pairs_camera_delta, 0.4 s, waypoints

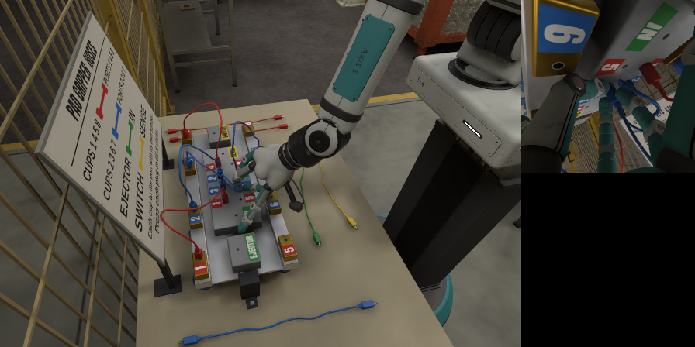R -40 24 745, -65 37 66, -70 -63 -33, 14, tips 0 -11 145, 112 -36 130, 12 11 147, -12 11 148, -110 -36 132. Base. Camera 668, 1 -69 -73

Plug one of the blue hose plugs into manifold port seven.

position x=+1 y=+1 z=+1 rotation rx=+0.0 ry=+0.1 rz=-0.1 grip=+9 thumb thumb_x=+0 thumb_y=-10 thumb_z=+2 index index_x=+0 index_y=+0 index_z=+0 middle middle_x=+0 middle_y=+5 middle_z=-1 ring ring_x=+0 ring_y=+5 ring_z=-1 little little_x=-3 little_y=-1 little_z=-3 | base forward=+0 left=+0 turn_left=+0.0
